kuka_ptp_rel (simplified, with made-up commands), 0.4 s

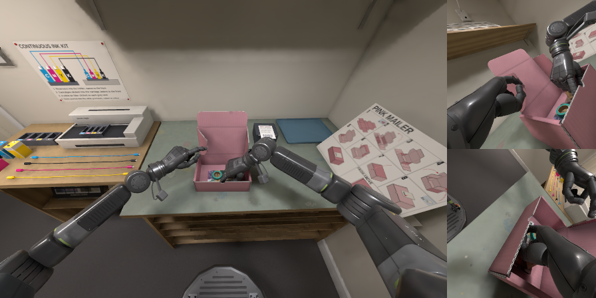R joints 57 30 -63 92 75 -68 -43, 470 -56 18, 12 -8 -99, 0 100 -8, 0, tips 32 78 94, 29 110 121, 5 40 64, -9 38 59, -22 37 54. L joints 25 46 -38 108 86 -13 -37, 510 110 111, 51 -53 -68, -46 49 -74, 0, tips 33 -78 94, 28 -110 121, 5 -40 64, -10 -38 59, -21 -37 55. Torso joints 283. Base. Head -1 42. Camera 97 -1 577, 72 -1 -70, -1 -100 0

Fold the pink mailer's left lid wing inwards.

R: PTP_REL {A1 -0.05, A2 -0.03, A3 -0.03, A4 -0.08, A5 -0.02, A6 0.05, A7 -0.05}
R: SET_index({index_x -0.4, index_y -1.4, index_z 0.6})
L: PTP_REL {A1 -6.42, A2 -2.76, A3 12.82, A4 -4.58, A5 21.19, A6 -14.18, A7 -24.36}
L: SET_index({index_x 0.7, index_y 0.3, index_z 1.4})
